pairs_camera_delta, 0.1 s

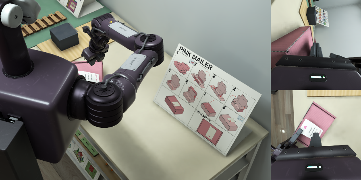R -193 -123 1646, -25 44 86, 73 -49 47, 0. L -267 -50 1670, 1 -65 76, 17 -75 -64, 0. Base. Camera 2090, 0 -69 -73

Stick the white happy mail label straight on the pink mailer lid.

R: position x=-1 y=+17 z=+21 rotation rx=+0.2 ry=+0.1 rz=+0.0 | L: position x=-6 y=+12 z=+11 rotation rx=-4.3 ry=+0.3 rz=+1.1 | base forward=+0 left=+0 turn_left=+0.0
